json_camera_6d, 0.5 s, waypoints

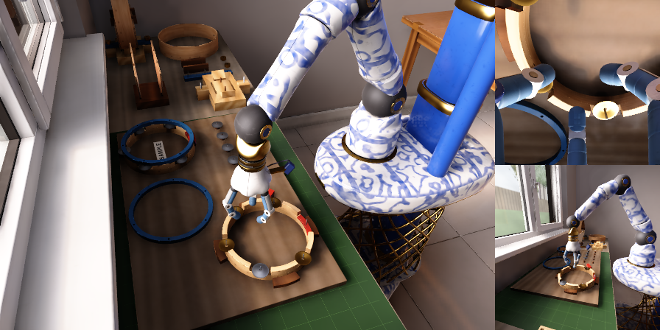R 6 110 873, -2 75 66, -20 64 -74, 47, tips 0 -32 146, 27 16 147, -28 15 147. Base. Camera 758, 1 -75 -67
{"arm": {"position": [0.006, 0.110, 0.873], "rotation": [0.980, 0.145, -0.135, -0.197, 0.645, -0.739], "gripper": 0.047, "thumb": [0.000, -0.032, 0.146], "index": [0.027, 0.016, 0.147], "middle": [-0.028, 0.015, 0.147]}, "base": [0.000, 0.000, 0.000]}

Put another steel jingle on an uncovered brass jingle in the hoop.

{"arm": {"position": [-0.030, -0.019, 1.021], "rotation": [0.980, 0.145, -0.136, -0.198, 0.649, -0.734], "gripper": 0.048, "thumb": [0.000, -0.032, 0.146], "index": [0.027, 0.016, 0.147], "middle": [-0.028, 0.015, 0.147]}, "base": [0.000, 0.000, 0.000]}
